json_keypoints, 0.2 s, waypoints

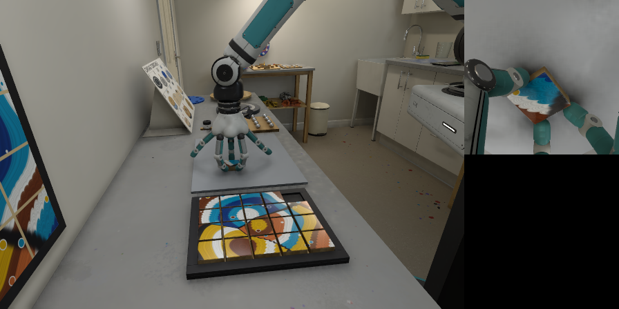R 629 44 27, 0 0 -100, -25 97 0, 46, tips 0 -32 147, 110 -36 132, 18 25 147, -18 25 148, -112 -36 130. Camera 451 714 364, 23 -88 -41, -97 -24 -4
{"arm": {"points": [629.7, 43.9, 147.0, 637.6, 12.1, 26.8, 620.9, 76.4, 27.1], "thumb": [0.0, -32.0, 147.2], "index": [110.2, -35.8, 131.6], "middle": [17.7, 25.2, 147.4], "ring": [-17.8, 25.2, 147.6], "little": [-112.0, -36.4, 129.5]}}

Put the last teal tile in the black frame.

{"arm": {"points": [628.9, 45.0, 160.0, 634.8, 20.6, 39.9, 622.0, 70.2, 40.1], "thumb": [0.0, -28.9, 146.1], "index": [110.2, -36.1, 131.7], "middle": [16.6, 22.6, 146.0], "ring": [-16.8, 23.1, 146.1], "little": [-108.4, -35.3, 132.6]}}
